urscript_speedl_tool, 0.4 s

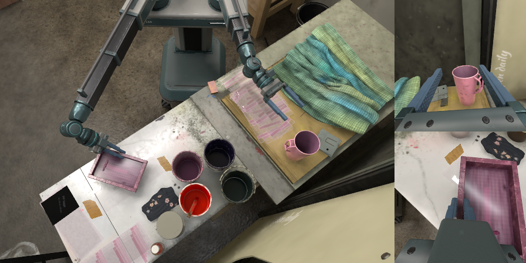R -341 1090 320, 58 80 -18, -30 0 -95, 13. L 355 912 439, 61 5 -79, -79 -1 -61, 80. Camera 1153, -1 93 36, 100 1 0

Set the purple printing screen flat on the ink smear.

speedl(in_tool([0.077, -0.152, 0.057, -0.16, 0.00, 0.22]), a=5) # right
rq_move(255) # right
speedl(in_tool([0.000, 0.000, 0.000, 0.00, 0.00, 0.00]), a=5) # left
rq_move(1) # left
